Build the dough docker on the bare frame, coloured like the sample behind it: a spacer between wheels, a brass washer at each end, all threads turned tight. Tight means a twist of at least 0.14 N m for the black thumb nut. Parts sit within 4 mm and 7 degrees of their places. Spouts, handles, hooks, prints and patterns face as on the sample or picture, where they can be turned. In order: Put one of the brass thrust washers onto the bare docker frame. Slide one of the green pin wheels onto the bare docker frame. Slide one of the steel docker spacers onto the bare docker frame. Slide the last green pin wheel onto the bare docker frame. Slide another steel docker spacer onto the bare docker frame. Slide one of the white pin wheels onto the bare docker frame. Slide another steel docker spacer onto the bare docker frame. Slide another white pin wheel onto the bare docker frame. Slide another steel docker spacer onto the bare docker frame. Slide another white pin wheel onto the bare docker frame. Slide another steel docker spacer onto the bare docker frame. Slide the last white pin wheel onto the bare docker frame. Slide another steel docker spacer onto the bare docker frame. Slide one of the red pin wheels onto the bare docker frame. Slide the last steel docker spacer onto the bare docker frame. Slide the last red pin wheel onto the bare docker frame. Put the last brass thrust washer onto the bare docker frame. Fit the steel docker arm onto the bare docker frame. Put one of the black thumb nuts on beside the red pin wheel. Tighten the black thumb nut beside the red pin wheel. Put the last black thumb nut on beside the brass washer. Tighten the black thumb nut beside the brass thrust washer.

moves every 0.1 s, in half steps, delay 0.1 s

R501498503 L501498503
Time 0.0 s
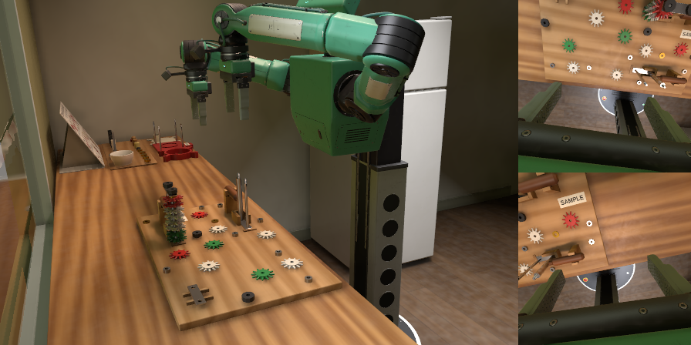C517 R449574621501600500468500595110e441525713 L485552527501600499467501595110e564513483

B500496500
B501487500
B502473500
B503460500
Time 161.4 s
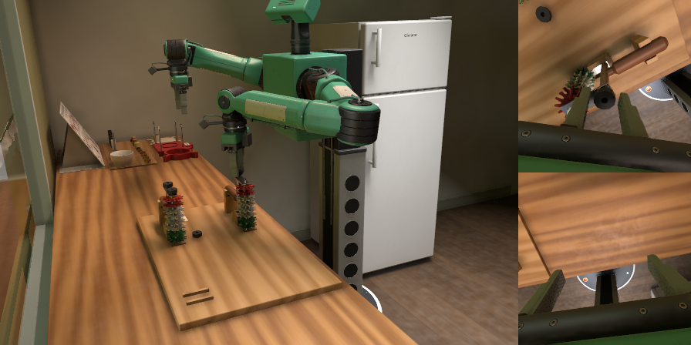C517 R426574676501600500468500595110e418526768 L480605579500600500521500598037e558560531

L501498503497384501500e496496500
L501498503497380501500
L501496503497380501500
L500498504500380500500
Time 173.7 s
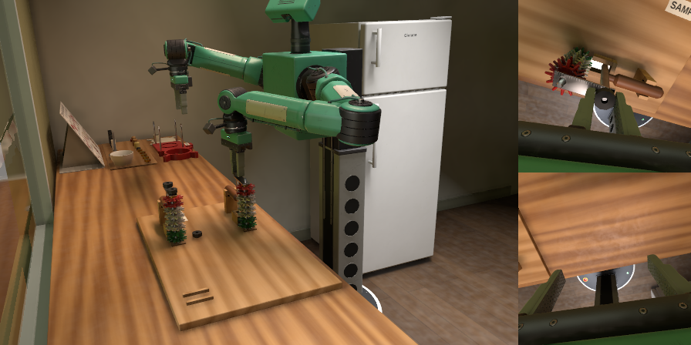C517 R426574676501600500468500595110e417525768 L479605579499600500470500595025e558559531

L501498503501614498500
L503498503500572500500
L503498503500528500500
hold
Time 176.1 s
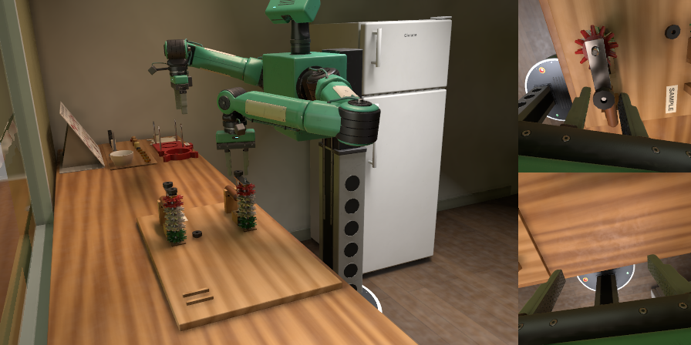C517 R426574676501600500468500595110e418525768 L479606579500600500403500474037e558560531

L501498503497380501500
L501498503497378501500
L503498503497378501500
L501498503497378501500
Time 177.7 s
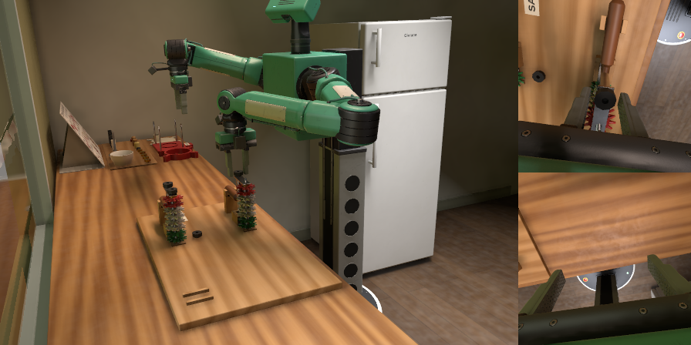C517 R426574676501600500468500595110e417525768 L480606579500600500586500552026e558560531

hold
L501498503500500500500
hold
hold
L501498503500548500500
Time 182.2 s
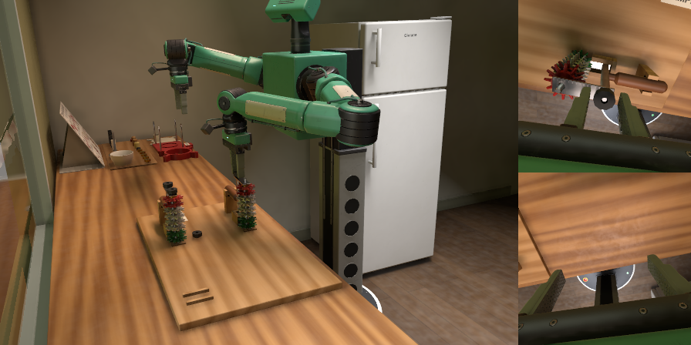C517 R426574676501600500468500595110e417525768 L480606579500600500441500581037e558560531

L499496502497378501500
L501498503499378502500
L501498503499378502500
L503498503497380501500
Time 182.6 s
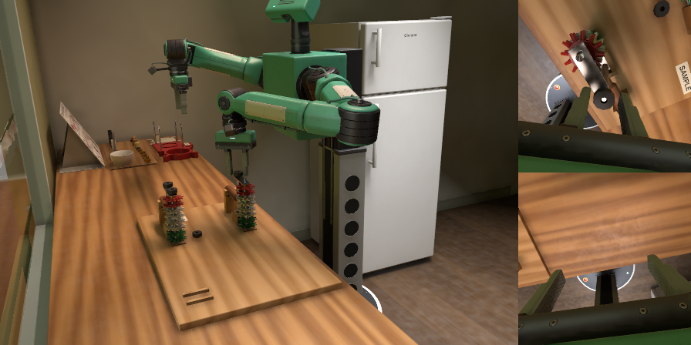C517 R426574676501600500468500595110e417525768 L479606579500600500400500507037e558560531

L501498503498380499500e492494499
L501498503498378499500
L501496503497378501500
L501498503497380501500
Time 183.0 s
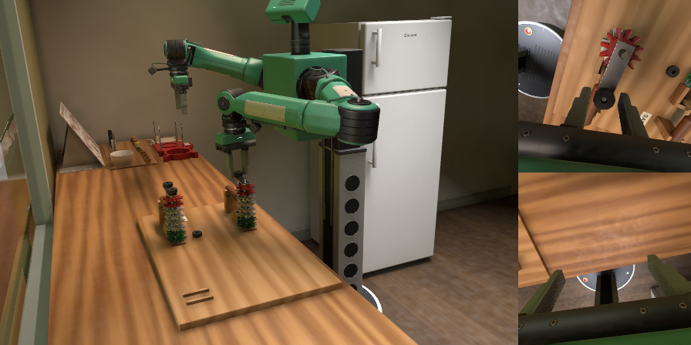C517 R426574676501600500468500595110e418526768 L479606579500600500430500428037e558560531

L501498503497380501500
L501498503497378501500
L501498503497378501500
L501498503497378501500
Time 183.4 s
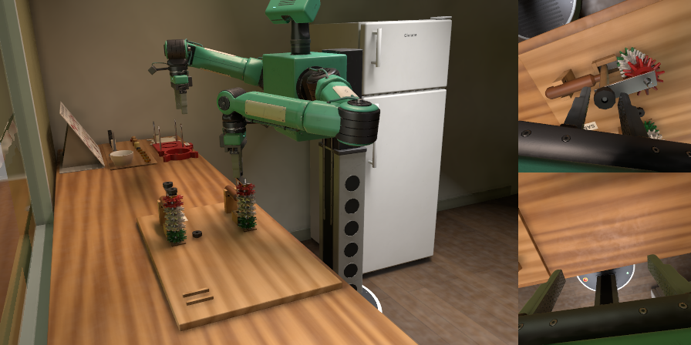C517 R426574676501600500468500595110e418526768 L479606579500600500510500400037e558560531

L501498503497380501500
L503498503497380501500e496494500
L503498503498378499500
L501498503497378501500
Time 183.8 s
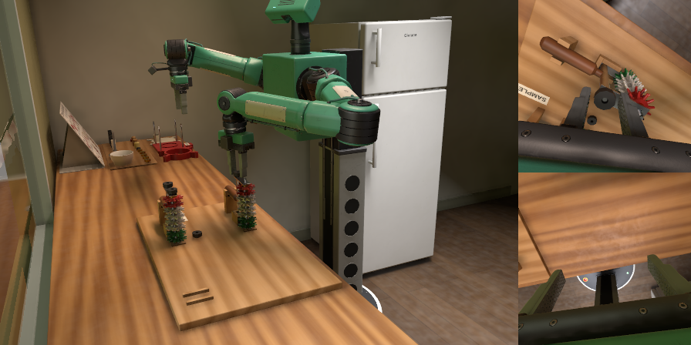C517 R426574676501600500468500595110e417525768 L480606579500600500582500443037e558559531

L501498503497378501500
L501496503497380501500
L501498503500380500500
L501498503499386502463
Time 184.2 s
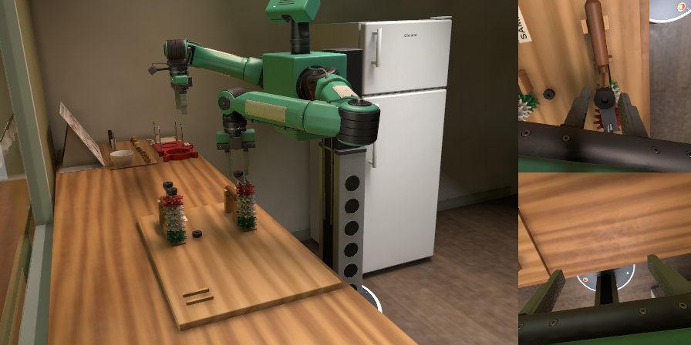C517 R426574676501600500468500595110e417525768 L480606579500600500597500526037e558560531

L501498503498426499500
L501498503498472499500
L501498503500496500500
hold
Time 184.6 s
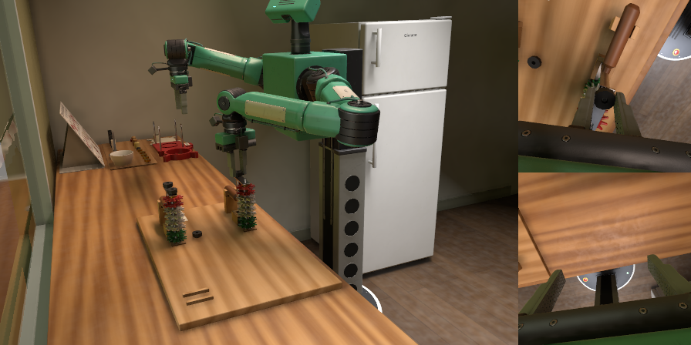C517 R426574676501600500468500595110e417525768 L480606579500600500583500556026e558560531

hold
L501498503500546500500
L501498503500594500500
L501498503502616501500e496494500
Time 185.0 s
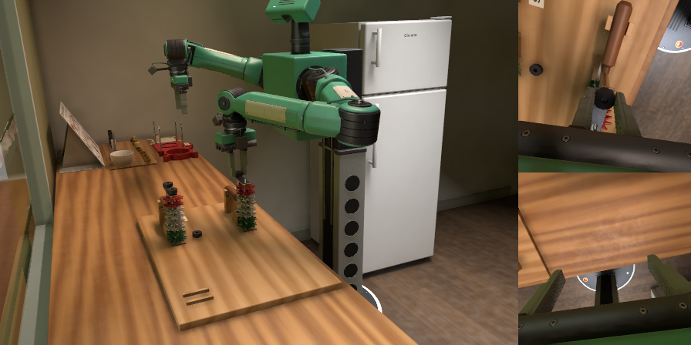C517 R426574676501600500468500595110e417525768 L480606579500600500596500527026e558561531

L501498503503616499500
L501498503503616499500
L501498503503618499500
L503498503502618501500
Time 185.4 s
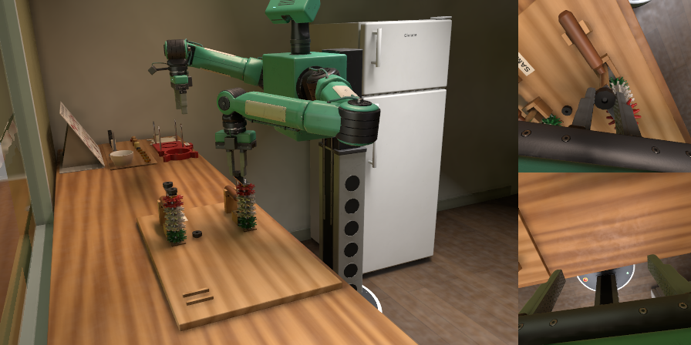C517 R426574676501600500468500595110e418525768 L479606579500600500585500447025e558560531

L503498503500618500500
L503498503501616498500
L501498503501616498500
L501498503501618498500e494498500
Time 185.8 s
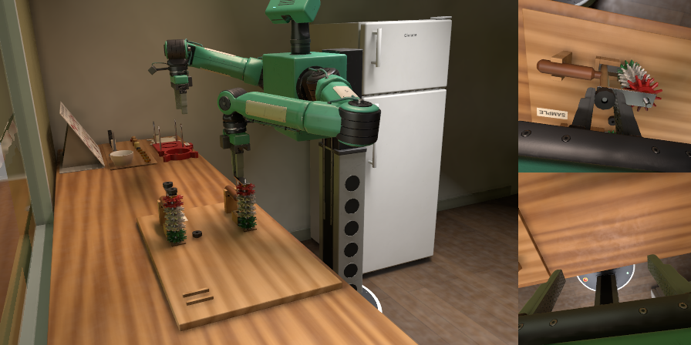C517 R426574676501600500468500595110e418525768 L479606579500600500517500401025e558560531

L501498503501618498500
L501498503501618498500
L501498503501616498500
L501498503503616499500
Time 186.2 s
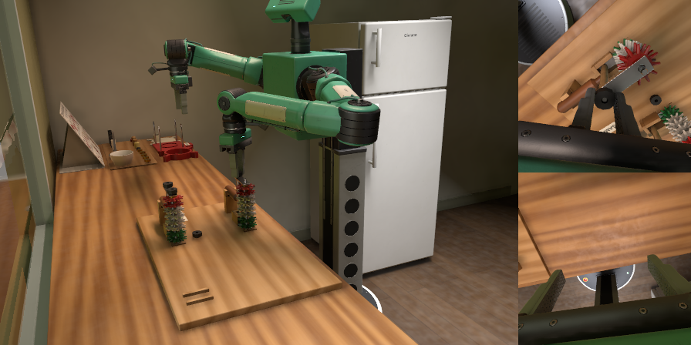C517 R426574676501600500468500595110e417525768 L479606579500600500438500422025e558560531

L501498503503618499500
L503498503502618501500e497498501
L503498503503618499500
L503498503503616499500
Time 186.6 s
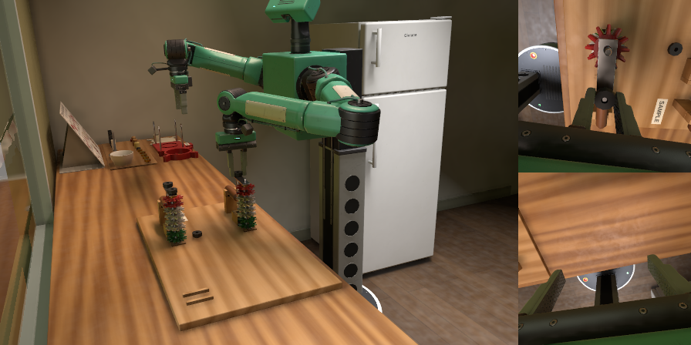C517 R426574676501600500468500595110e417525768 L479606579499600500400499495025e558560531

L501498503501616498500
L503498503501618498500
L503498503501610498500e494498500
L503498503501570498500
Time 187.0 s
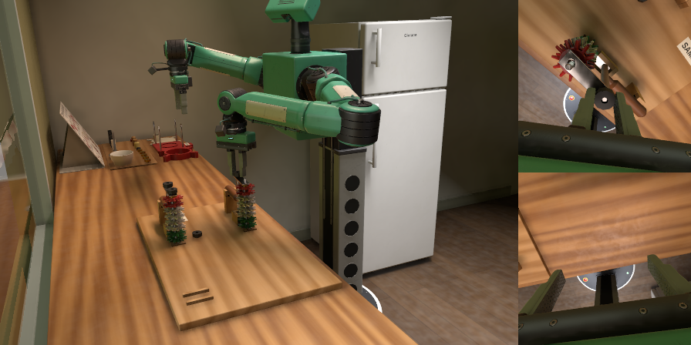C517 R426574676501600500468500595110e417525768 L479606579499600500428499569025e559560531

L503498503501528498500
hold
hold
L501498503499546497500
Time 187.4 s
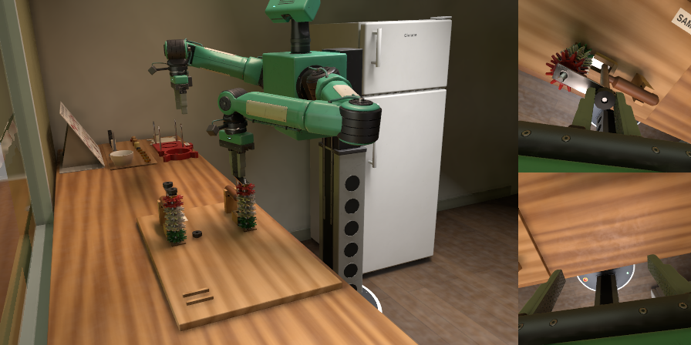C517 R426574676501600500468500595110e417525768 L479606579499600500437499578025e559560531

L501498503501586498500
L501498503501568498500
L503498503499528497500
hold
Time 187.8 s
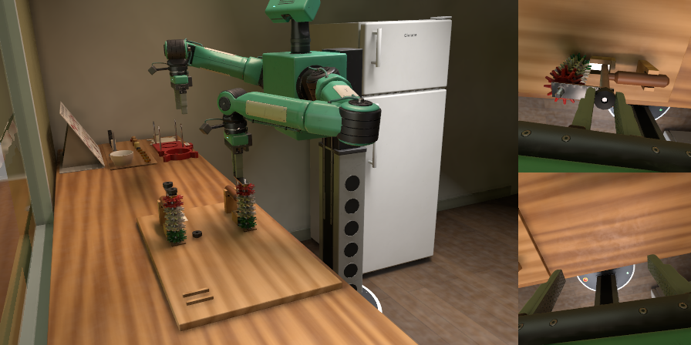C517 R426574676501600500468500595110e417525768 L479606579500600500474500596025e558560531

hold
L501498503500522500500
L501498503500540500500
L501498503498532499500
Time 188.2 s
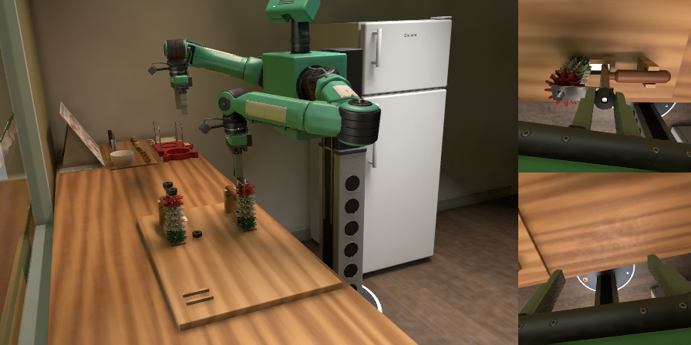C517 R426574676501600500468500595110e417525768 L479606579500600500487500599025e559560531

hold
hold
L503498503500502500517
hold
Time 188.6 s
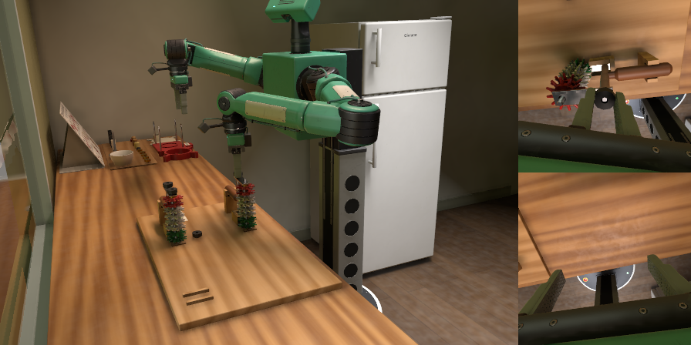C517 R426574676501600500468500595110e417525768 L479606579500600500492500600031e558560531

hold
hold
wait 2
L501482503500480500500
L499466502498458499500
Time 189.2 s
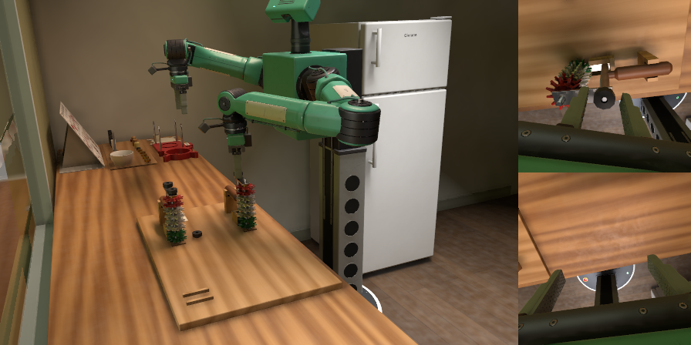C517 R426574676501600500468500595110e417525768 L480606579500600500492500600042e558560531

L496458499499436497500e486490497
L491462494500420496500
L485476488502412494500
L481492484505410493500
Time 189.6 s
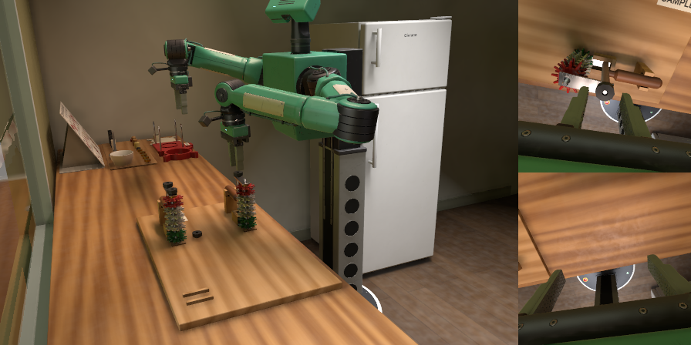C517 R426574676501600500468500595110e417525768 L478598578502600501446500584042e555559531

L477500482509410493500
L473502481511410494500
L473504481510412495500
L471506482512412498500
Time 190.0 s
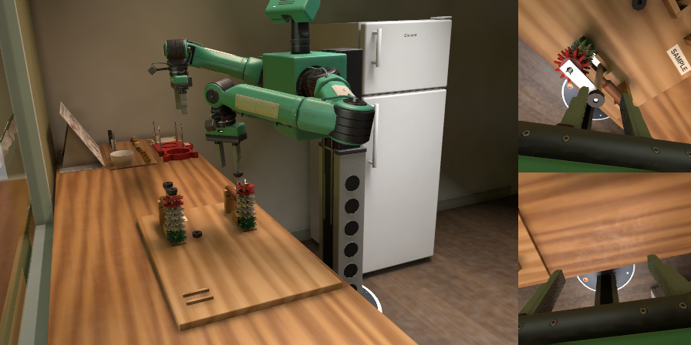C517 R426574676501600500468500595110e417525768 L473599574504599511406500534042e554560531

L471506482511410500500e511498500
L469506481512410503500e513494501
L469508479511410504500
L469514479510410506500
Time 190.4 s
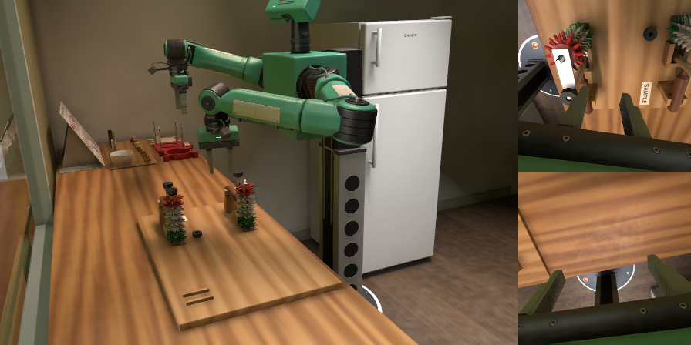C517 R426574676501600500468500595110e417525768 L466600569494598520404500471042e558559531

L468518477508410507500
L466522476507412509500
L469526475506414511500
L471530476505418510500
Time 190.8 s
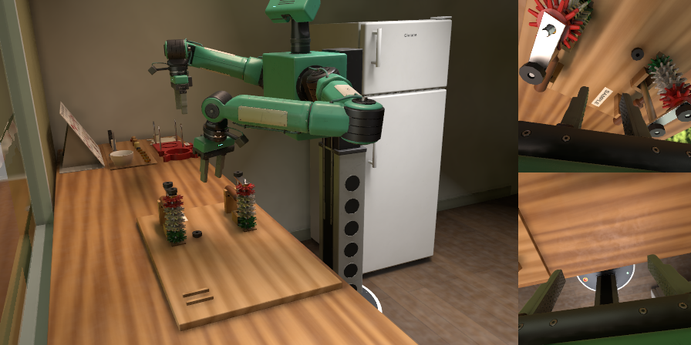C517 R426574676501600500468500595110e417525768 L459605564476596517441500420042e562559531

L475536477502420512500
L475540477500422511500
L477548476500424511500
L477554476498426510500
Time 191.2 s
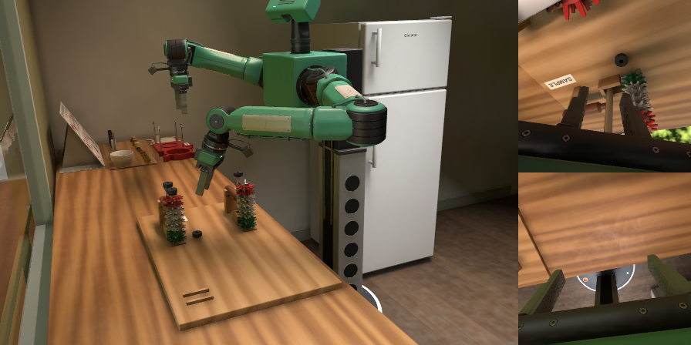C517 R426574676501600500468500595110e417525768 L453613559463593502493500400042e562562532

L479566477496426511500e468524500
L482572476494426510500
L486564480494436509500
L491552486495450507500
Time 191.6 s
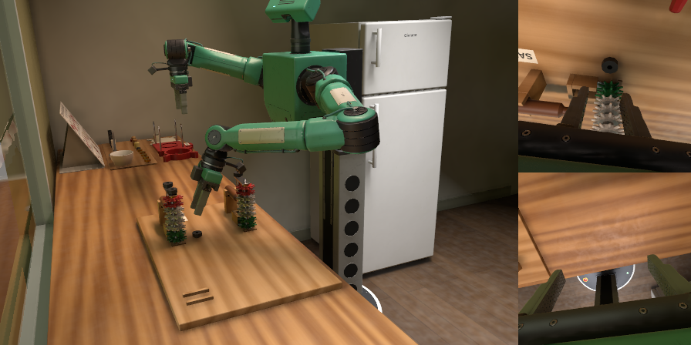C517 R426574676501600500468500595110e417525768 L448627553461590481544500410042e555568532

L496528494497472503500
L500508500
L502496501
hold
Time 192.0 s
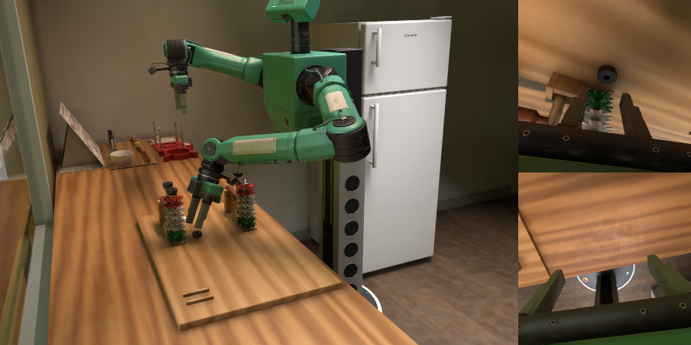C517 R426574676501600500468500595110e417525768 L447633552464589473559500419042e553570532

hold
hold
L500508504
L502520505500502500500
L502524505
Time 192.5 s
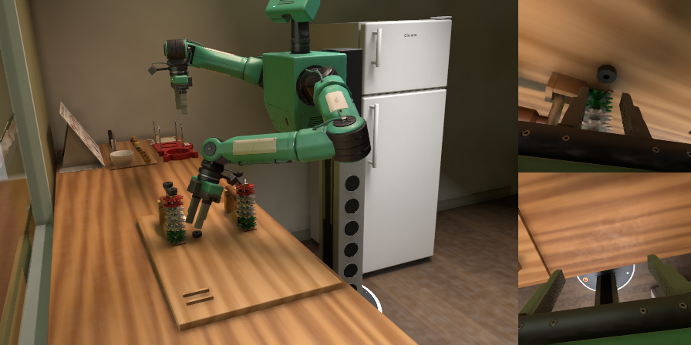C517 R426574676501600500468500595110e417525768 L447634552463589473558500419042e553571533

L503524503
L501522503
L501518503
L501510503
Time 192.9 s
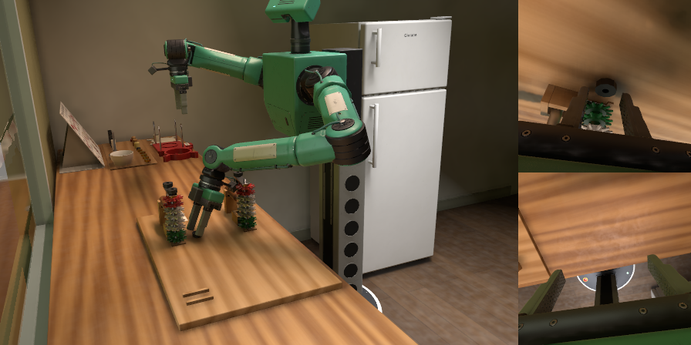C517 R426574676501600500468500595110e417525768 L447639552463589474558500418042e552573533

hold
hold
L501496503499500502460
L501498503499500502460
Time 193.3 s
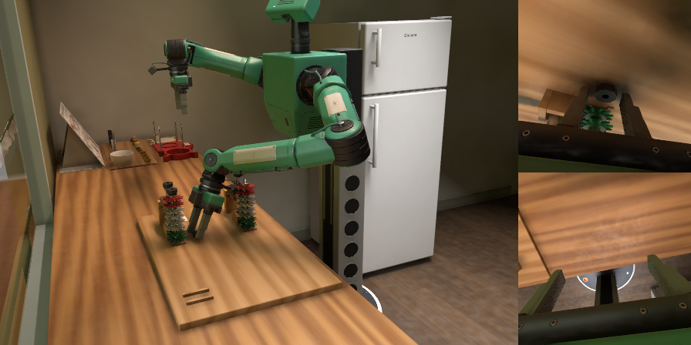C517 R426574676501600500468500595110e417525768 L447640552463589474558500418040e552573533

L501498503500500500470
hold
hold
hold
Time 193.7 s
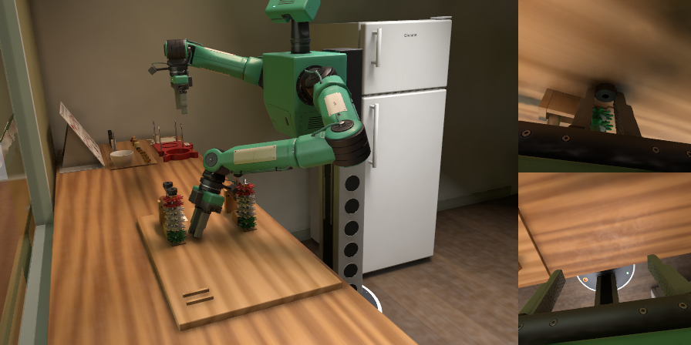C517 R426574676501600500468500595110e417525768 L448640552463589474558500418025e552573533

hold
hold
L502498501
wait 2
L506476502500504500500
L509456504500512500500
L515444506500524500500
L522446511500532500500
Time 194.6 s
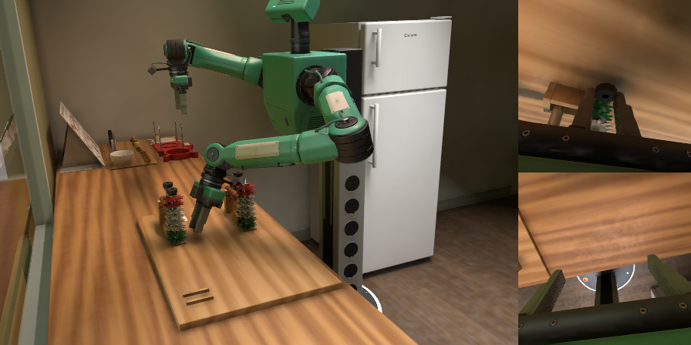C517 R426574676501600500468500595110e417525768 L449634552461589477550500414025e556569532

L525450512500538500500
L527456513502538501500
L528458511502538501500
L528458511502540501500
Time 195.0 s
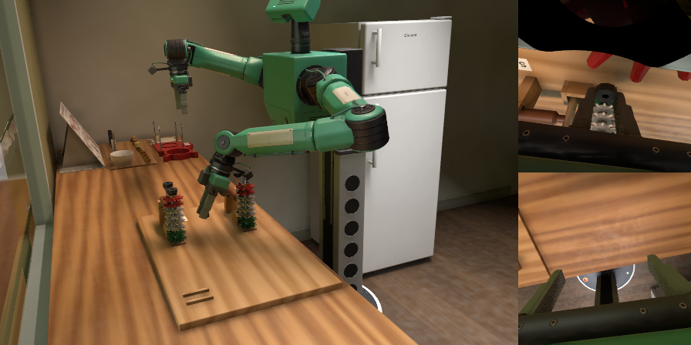C517 R426574676501600500468500595110e417525768 L455624554456589488526500403025e566562532

L528458511500540500500
L527458513500538500500
L527458513500538500500
L528460511501540498500
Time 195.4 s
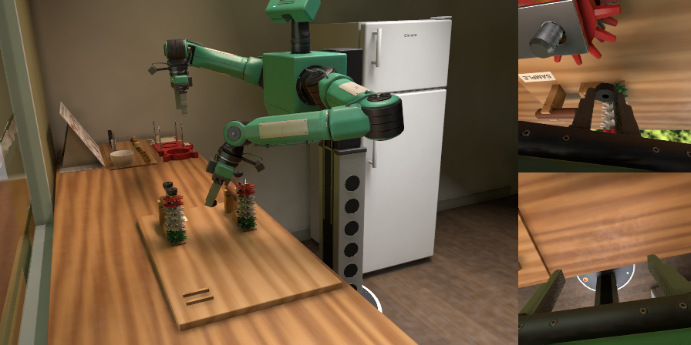C517 R426574676501600500468500595110e417525768 L460616556454589501498500400025e575556533

L530460512503540499500
L530458512502540501500
L530460512500538500500
L530464512500538500500
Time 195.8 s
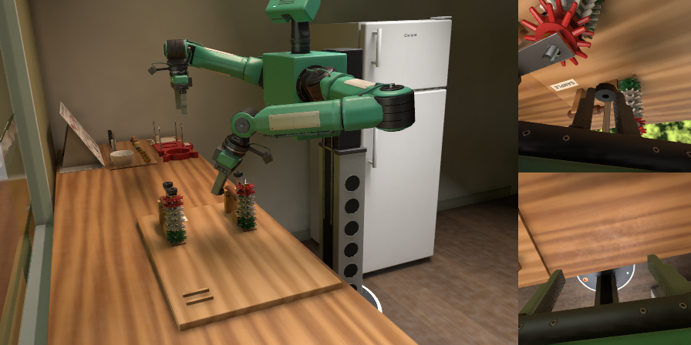C517 R426574676501600500468500595110e417525768 L466608558456589513470500405025e582551535

L530466512500540500500
L530468512502540501500
L532472512502540501500
L532476511500538500500
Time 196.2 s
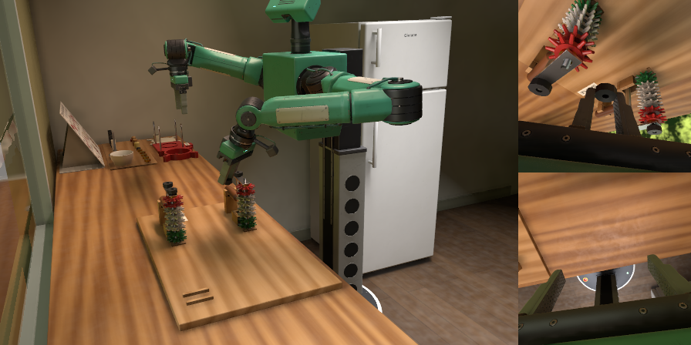C517 R426574676501600500468500595110e417525768 L472602559462589525445500417025e586549536

L532480511500538500500
L532484512501540498500
L532490511501540498500
L533494509500538500500
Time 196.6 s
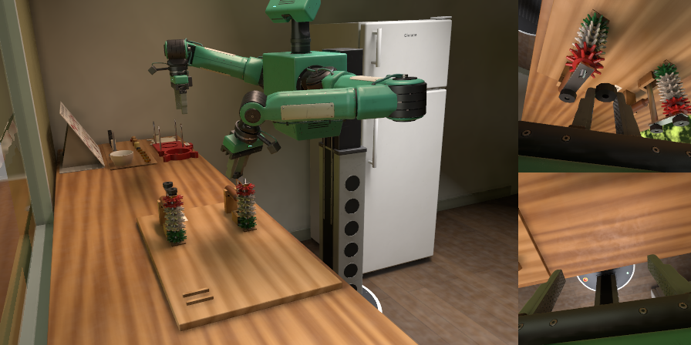C517 R426574676501600500468500595110e417525768 L479599561471589535424500435025e588547537

L533498509500538500500
L531502510500536500500
L524502509500530500500
L519500507500522500500
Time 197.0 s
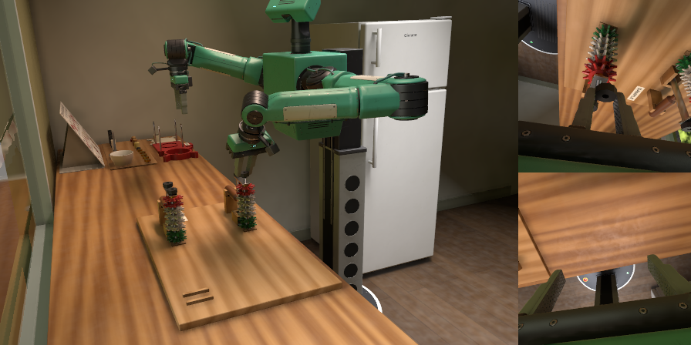C517 R426574676501600500468500595110e417525768 L485600562480589541410500456025e589547537

L511498504500512500500e497508497
Le497510497
hold
L501498503500500500500
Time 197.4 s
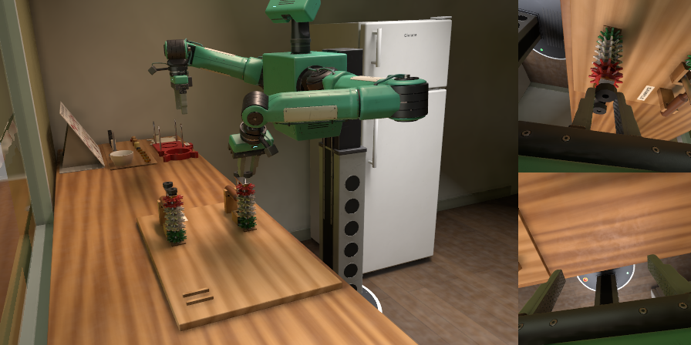C517 R426574676501600500468500595110e417525768 L486600562482589542408500461025e589548537

hold
L500498504
L496500516
L489502528
L488504530
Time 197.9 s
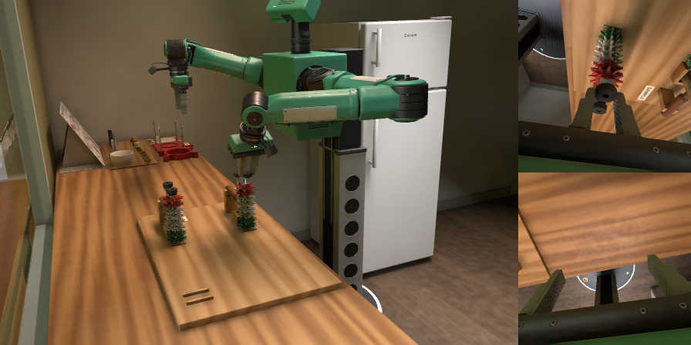C517 R426574676501600500468500595110e417525768 L486600564482589542408500461025e588548537

L491506522
L497508512
L500510506
L501512503
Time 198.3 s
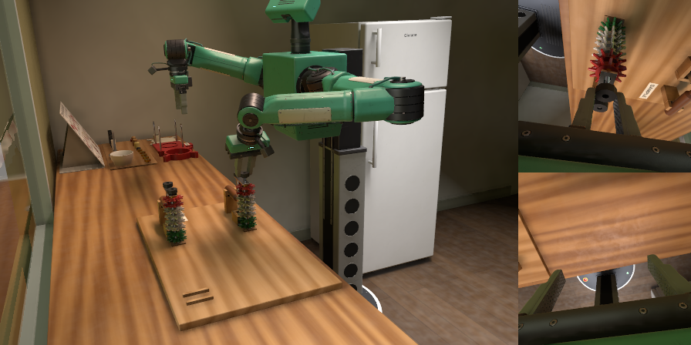C517 R426574676501600500468500595110e417525768 L484602568482589542408500461025e586549536

L501512503
hold
hold
hold
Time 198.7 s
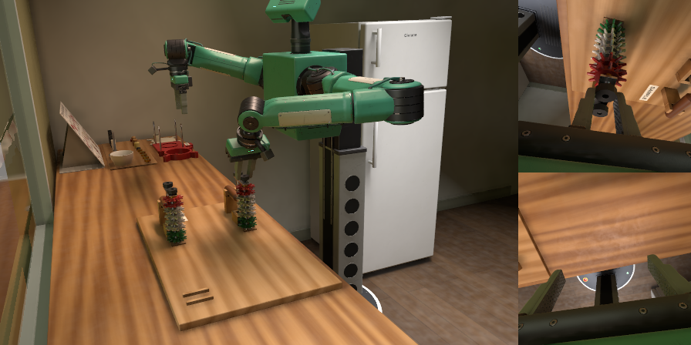C517 R426574676501600500468500595110e417525768 L484604568482589542408499461025e586549536

L501498503500500500500
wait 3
L501498503500500500517
hold
hold
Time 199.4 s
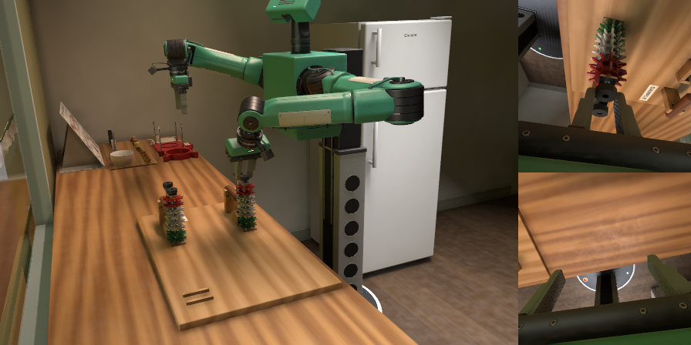C517 R426574676501600500468500595110e417525768 L484604568482589542408500461042e586549536

hold
L501498503500498500500
L500500500493468495500
L499500497487430490500
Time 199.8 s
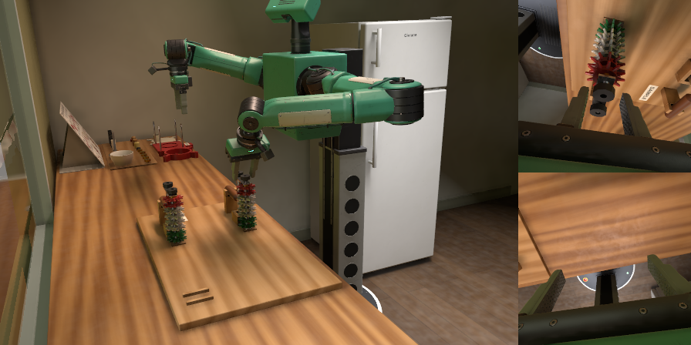C517 R426574676501600500468500595110e417525768 L484604567480590539411500454042e587549537

L497500497485406488500
L500498496485400488500
L500500496489400485500
L500500496491400484500
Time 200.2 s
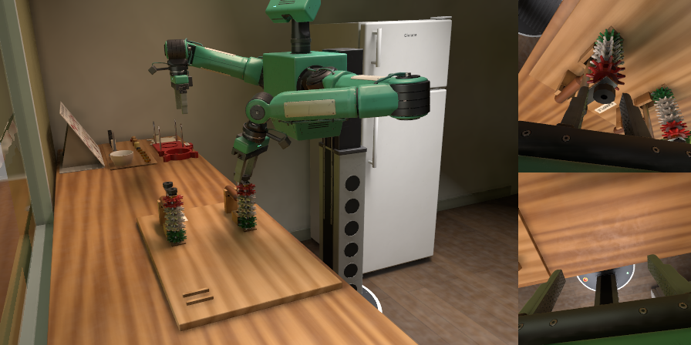C517 R426574677501600500468500595110e417525768 L483604566471595513461500408042e589547538

L501500496495398481500
L503498497497398481500
L505498498501398481500
L506496500505400483500
